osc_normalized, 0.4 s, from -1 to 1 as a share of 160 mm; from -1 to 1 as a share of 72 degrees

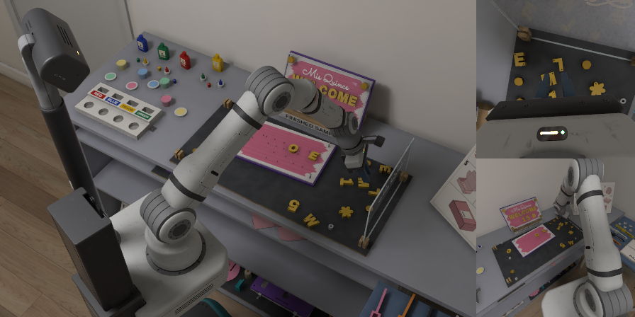R 688 -129 79, 24 -33 -91, -82 -58 0, 23. Base. Camera -318 -828 1487, 40 54 -74, 77 -63 -5

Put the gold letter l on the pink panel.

[0.022, -0.171, -0.120, -0.039, -0.030, 0.031, 0.59, 0.000, 0.000, 0.000]
